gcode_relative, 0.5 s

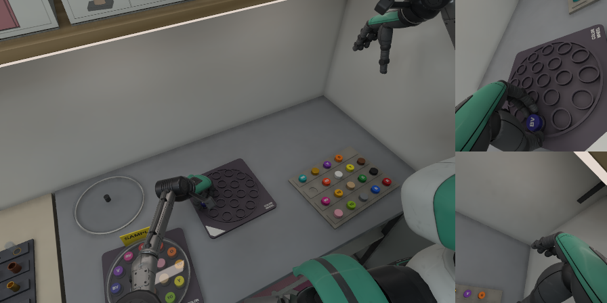R 570 -133 424, 0 0 -100, 100 0 0, 96, tips 15 -12 123, 21 106 124, 4 106 125, -13 107 122, -28 104 102. L 513 348 27, 0 1 -100, -74 67 1, 30, tips 15 -25 124, 24 -69 125, 6 -70 125, -10 -41 61, -21 -39 55. Base. Camera -14 377 821, 66 -14 -73, -24 -97 -3

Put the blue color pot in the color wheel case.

T2 G91 G1 X-1.4 Y-0.3 Z12.9 A0.0 B0.0 C0.0 S30.5
T2 M100 (middle) 1.0 -0.2 0.0
T2 M100 (ring) 0.1 0.2 2.1
T2 M100 (little) -0.7 0.1 2.7
